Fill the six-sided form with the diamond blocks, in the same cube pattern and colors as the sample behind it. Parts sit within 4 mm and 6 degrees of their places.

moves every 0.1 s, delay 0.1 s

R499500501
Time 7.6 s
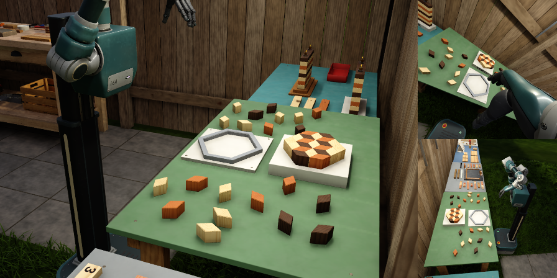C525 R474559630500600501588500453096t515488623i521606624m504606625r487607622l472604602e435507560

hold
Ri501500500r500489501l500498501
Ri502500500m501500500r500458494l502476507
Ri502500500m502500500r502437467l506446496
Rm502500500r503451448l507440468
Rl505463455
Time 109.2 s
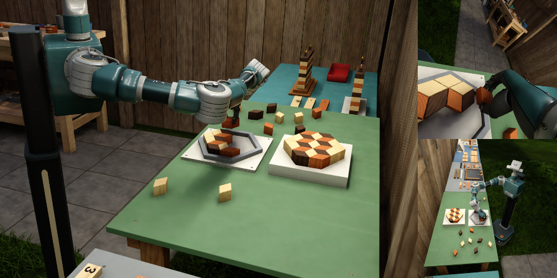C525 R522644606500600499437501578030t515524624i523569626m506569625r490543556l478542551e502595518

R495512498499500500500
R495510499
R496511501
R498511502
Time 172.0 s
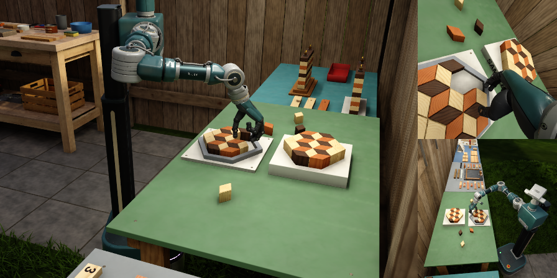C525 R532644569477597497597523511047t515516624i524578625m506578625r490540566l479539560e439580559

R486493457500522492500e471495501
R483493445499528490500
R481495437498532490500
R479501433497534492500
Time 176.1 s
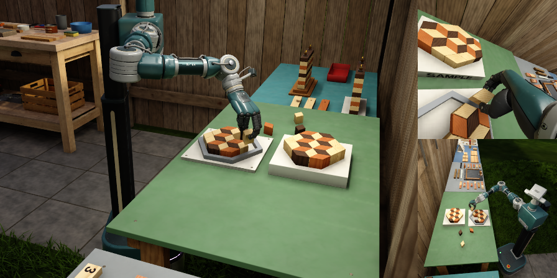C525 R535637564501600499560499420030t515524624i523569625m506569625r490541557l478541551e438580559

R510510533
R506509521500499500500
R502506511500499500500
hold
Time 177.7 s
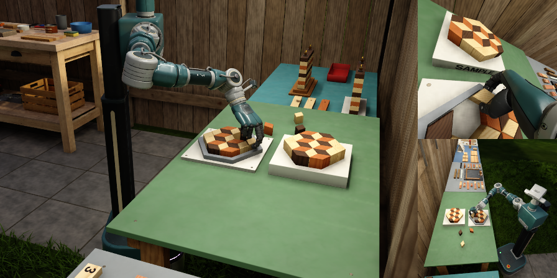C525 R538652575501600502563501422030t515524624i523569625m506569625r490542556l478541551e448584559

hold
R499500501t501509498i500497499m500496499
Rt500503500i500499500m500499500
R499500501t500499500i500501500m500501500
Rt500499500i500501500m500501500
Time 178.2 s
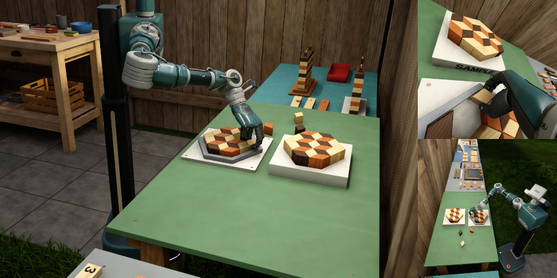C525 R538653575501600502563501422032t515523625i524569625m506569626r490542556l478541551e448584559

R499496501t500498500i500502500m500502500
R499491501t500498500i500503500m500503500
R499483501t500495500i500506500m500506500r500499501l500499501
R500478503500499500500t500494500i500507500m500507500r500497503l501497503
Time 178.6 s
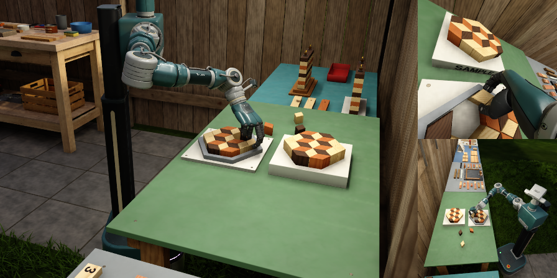C525 R538650575501600502563500422037t515521625i524572625m506572626r490542556l478541551e448584559

R509480514500495500500r500499506l500498505
R519486529499491500500r500499505
R531491544499487501500l500500502
R538491553499484500500r500500502l500501503e545509510
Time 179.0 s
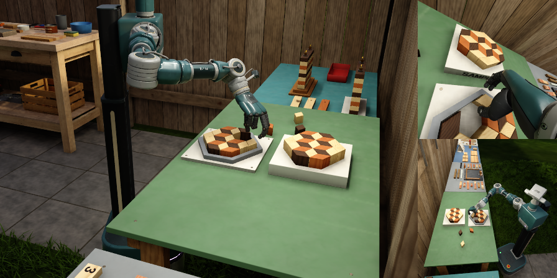C525 R543644582501600501569500427048t515515625i524578625m506579626r490540562l478539556e451585560

R541495558499481500500r500500502e550508515
R542498560499480499500r500500502l501500502e551507519
R542503561500481500500r500500502l501500501e551510523
R542503561500481500500r500500502
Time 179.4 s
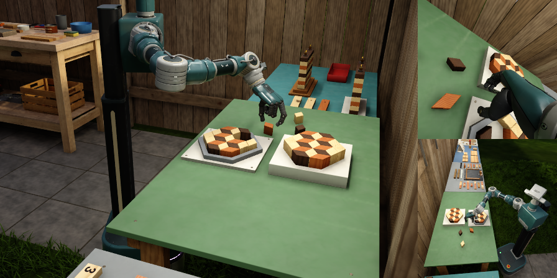C525 R561642605500600500585500448049t515515625i524578625m506579626r490540564l479539558e471588565

R542503561500481499500l500500501
R542504561500481499500
R542505560500481499500
R541507559500481499500e540506539
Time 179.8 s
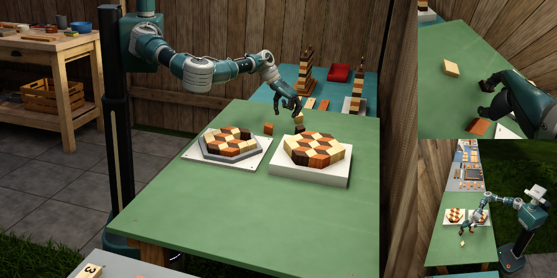C525 R579644630499600500596500472049t515515625i524578625m506579626r490540566l479539559e491593578

R536507552500483499500
R530508543500486499500
R521507531500490499500
R514507521501494499500
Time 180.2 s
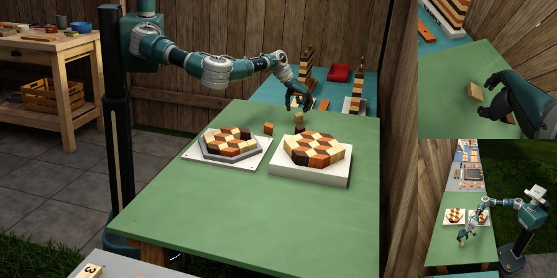C525 R594648650500600499600500495049t515515625i524578625m506579626r490540566l479539559e506595593

R507504510501497499500
hold
hold
R498499501
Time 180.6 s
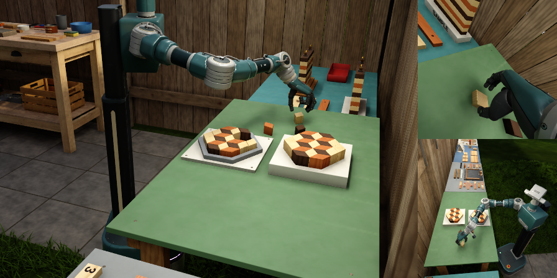C525 R597649653500600500600500499049t515515625i524578625m506579626r490540566l479539559e509596598

R498500501t500503500i500497500m500497500
R499507501t500509500i500492500m500491500
R499515501t500502500i500499500m500499500
R499517501t501507499i500497500m500497499r500500499l500500499
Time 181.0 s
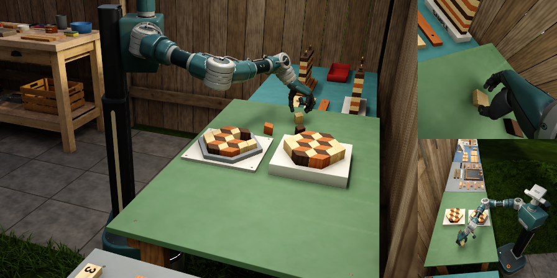C525 R596651653501600500600499499038t515520625i524573625m506573626r490540566l479539559e509597598

R498512501500499500500t500503500i500496500m500495500r499500500l500499500
R499506501t500504500m500495500
Rt500503500i500495500m500495500r500500501
Rt500504499i500499499m500500499r500501500l501500500
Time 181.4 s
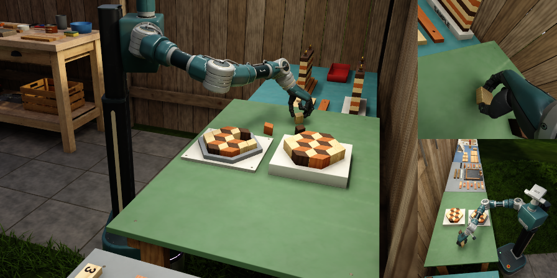C525 R596656653501600500600499500033t515523625i524570626m506570626r490540566l478539559e509599598

Rt501508498i500498499m500498499r500501498l501501498
R499496501t501512497i499496499m500497498r500500497
R499491501t501510498r500500497l501500497
R499482501i499494499m500494498r500500497l501500497e502490499
R497476499r500500497e501488497
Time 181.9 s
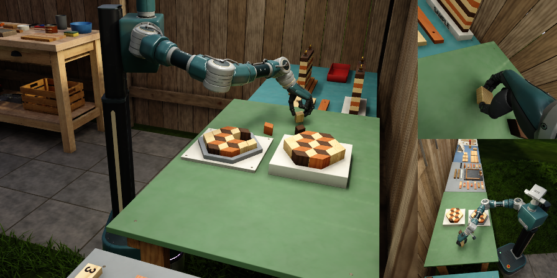C525 R596654653500600500600500500030t515525624i523571625m506570625r490540563l479539557e509599598

R491471493t500510498r500500497l500500498e495487489
R483471483500499500500m500495499r500500497l500500498e488486479
R470477468500498500500
R460484456500497500500t501510498r500501497l500501498
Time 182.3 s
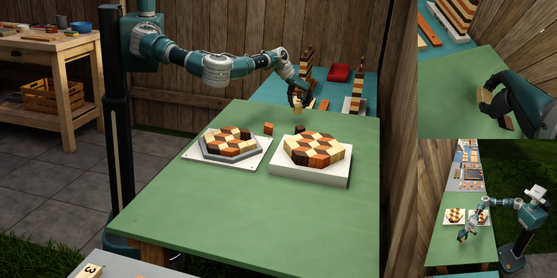C525 R592643649501600500600499500030t515525624i523570625m506570625r490540559l479540554e507593593

R453490449500496501500
R452492449500496501500
R452494449500496501500r500501499l500501499
R453495449500496500500
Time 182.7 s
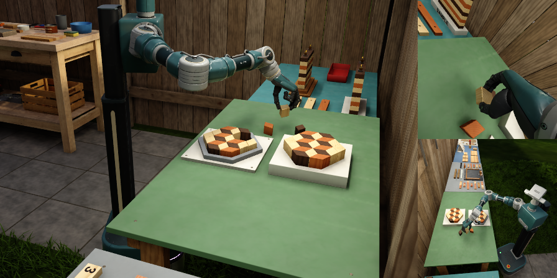C525 R574639628501600500600499505030t515525624i523570625m507570625r490541557l478541552e488590575

R453495449500496500500
R453496449500497500500r499501499l500501499
R453499449500497501500
R454503451500497501500
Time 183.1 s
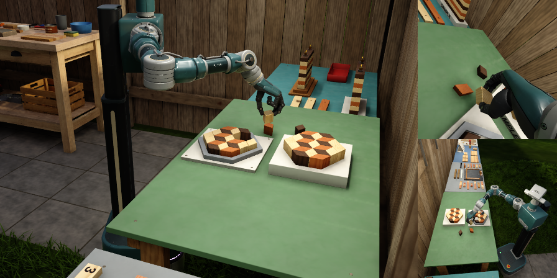C525 R555637607501600500599499510030t515525624i523570625m507570625r490542556l478542551e462586562

R460507458500497500500
R468509466500497500500
R478509477
R486508485499499501500
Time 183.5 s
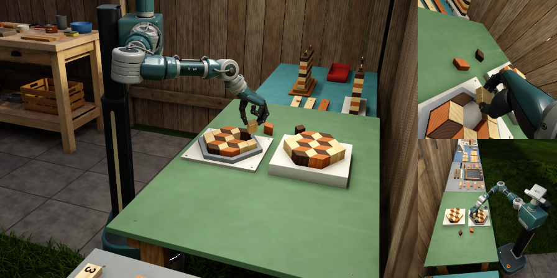C525 R539640590501600500599499514030t515525624i523570625m507570625r489542556l478542551e440581559

R493506493
hold
R499500501
hold
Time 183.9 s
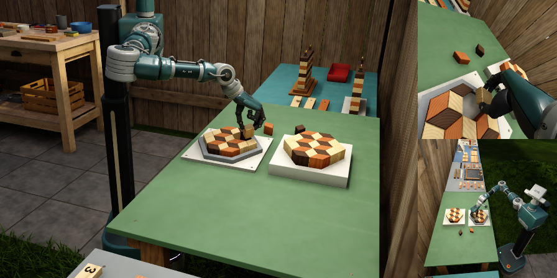C525 R537642587500600500599500515030t515525624i523570625m507570625r489542556l478542551e436579559

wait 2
R499500502498500500500
R499502502496500500500
R499507502
R499512501
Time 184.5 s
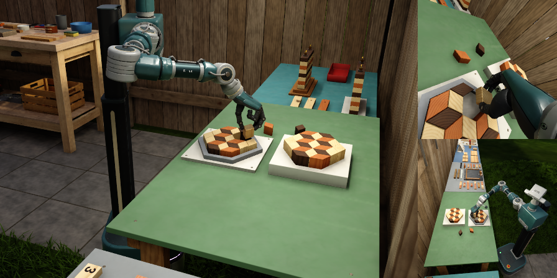C525 R537643587500600496599501515030t515525624i523570625m507570625r489542556l478542551e436579559

R500517500
R501519500
R501517501
R501512501
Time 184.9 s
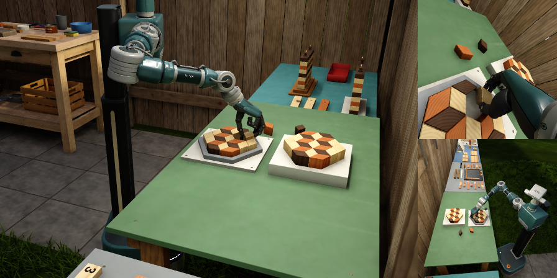C525 R537650587500600496599501515030t515525624i523570625m507570625r489542556l478542551e438580559

hold
hold
hold
R500501501t501505499i500498499m500498499
Rt499500500i500499500m500499500
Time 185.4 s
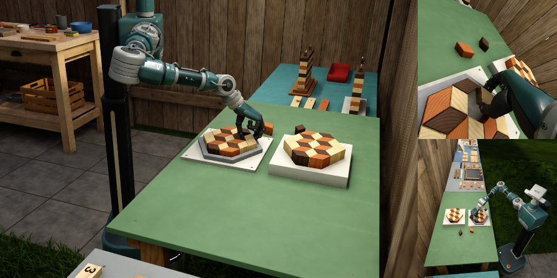C525 R538652587500600496599501515030t515524624i523569625m507570625r489542556l478542551e439581559

Rt500499500i500501500m500501500
R499500500t500499500i500502500m500502500
R499496500t500499500i500503500m500503500
R499491501t500498500i500504500m500504500
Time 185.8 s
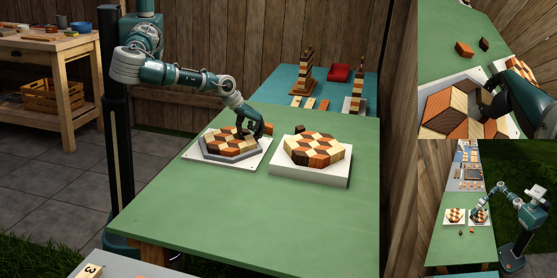C525 R538652587500600496599501515034t515522624i523570625m507570625r489542556l478542551e439581559

R499483502t500496500i500504500m500505500r500500503l501498503
R501478503i500503500r500499504l500499503
R512481509i500502500r500498507l500499503
R526487517501501500500l501497504
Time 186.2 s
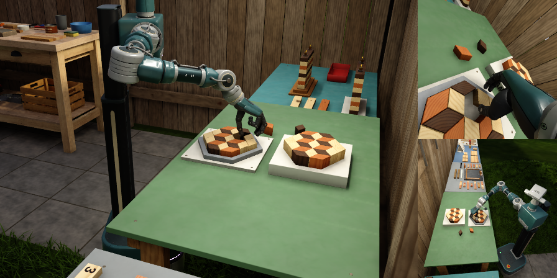C525 R538647587500600496599500515042t515519624i523575625m507576625r490542558l478541553e438580559

R541493526501502500500t500499500r500500504l501498504
R550495531501503499500r500500502e554513507
R554498535501503499500r500500502l501500502e561512513
R556500536501503499500e561511518
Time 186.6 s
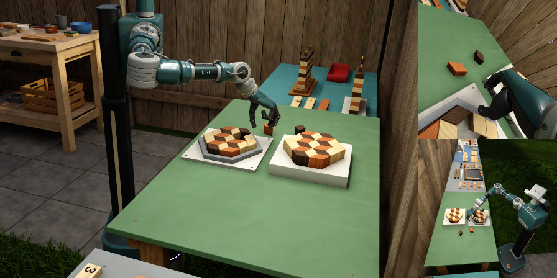C525 R553643596500600498599500513044t515518624i524576625m507576625r490540564l478539557e454585560

R556505536501503500500l500500502e560513523
R555507535501503499500r500500501
R548509531
R539509526500502499500
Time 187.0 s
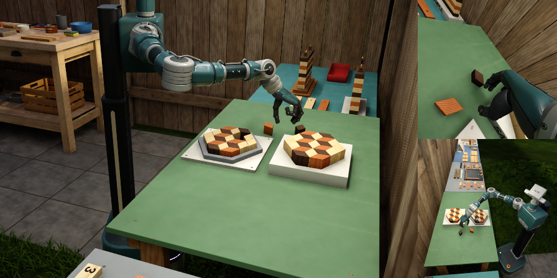C525 R577645610500600500600500509044t515517624i524576625m507576625r490540566l478539559e479590569

R528507518
R519504513
R509502507
hold
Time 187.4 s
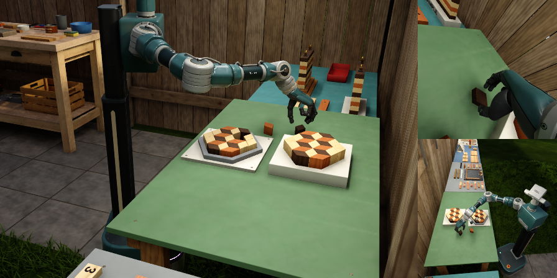C525 R590648618500600500600500507044t515517624i524576625m507576625r490540566l478539560e492593578

hold
hold
hold
R499506501
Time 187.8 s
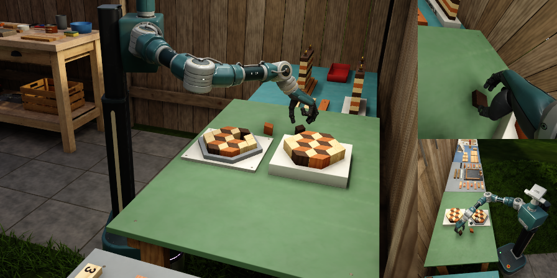C525 R591648618501600500600499507044t515517624i524576625m507576625r490540566l478539560e492593578

R499513501
R499516501
R499513501
R499507501
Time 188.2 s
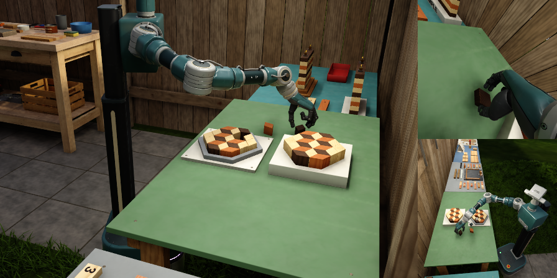C525 R591653618501600500600499507044t515517624i524576625m507576625r490540566l478539560e492595579

hold
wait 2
Rt500505500i500496500m500496500
R499500502
Rt500505500i500496500m500496500
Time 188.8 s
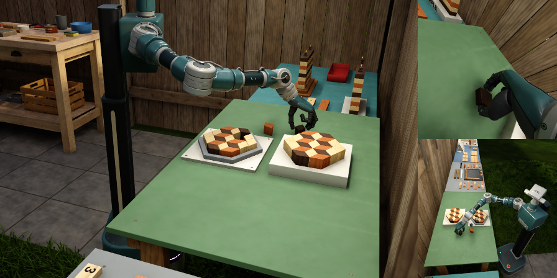C525 R591655618501600500600499507042t515518624i523575625m507575625r490540566l478539560e492596579

R499500501t500504500i500496500m500496500
Rt500504500i500496500m500496500
Rt500501500i500499500m500499500
R499496501t500504499r500500499l501500499
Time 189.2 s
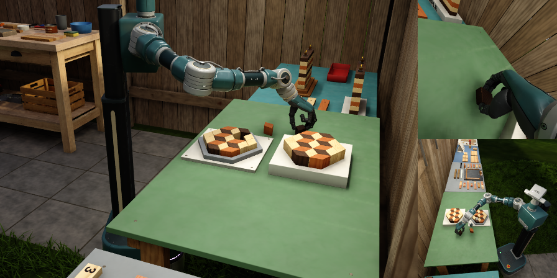C525 R591655619501600500600499507032t515523625i524570625m507570625r490540566l478539560e492596579

R499491501t501509498i500498499m499498499r500500497l501501498
R499483501t501511497i499496499m499496498l501500497e501492499
R497476500t501509498i499495499m500495498r500500497l501500497e499489497
R489471496500499500500t501509498i499494499m500494499r500500497l501500497e492486491
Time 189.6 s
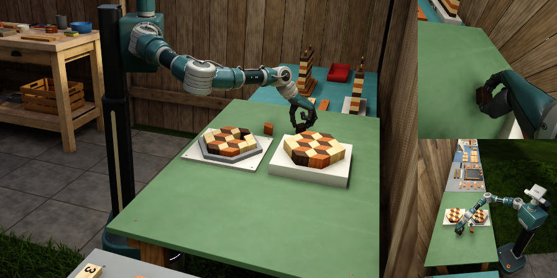C525 R591652619501600500600499507031t515525624i524571625m506571625r490540564l479539558e492595579

R478470490500496500500r500500497
R460475480500490500500i500494499r500500497l500500498
R446481472500485500500r500501497l500500498
R438487468500479501500
